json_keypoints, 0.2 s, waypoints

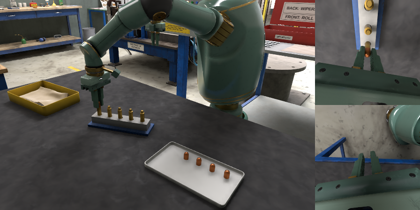R 419 -239 194, 1 0 -100, -94 35 -1, 16. L 549 395 88, 2 1 -100, 36 93 1, 15. Base. Camera 204 1190 486, 13 -89 -44, -99 -14 0
{"right": {"points": [417.6, -239.4, 314.2, 435.7, -245.6, 194.3, 401.8, -232.9, 194.0]}, "left": {"points": [546.3, 394.1, 207.8, 555.0, 411.5, 88.1, 542.1, 378.7, 87.6]}, "base": [0.0, 0.0, 0.000]}

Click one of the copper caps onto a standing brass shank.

{"right": {"points": [418.6, -238.5, 314.1, 436.5, -244.8, 194.3, 402.7, -232.1, 194.0]}, "left": {"points": [545.8, 395.3, 199.1, 550.5, 405.3, 79.2, 543.2, 386.7, 79.1]}, "base": [-0.1, 0.0, 0.000]}
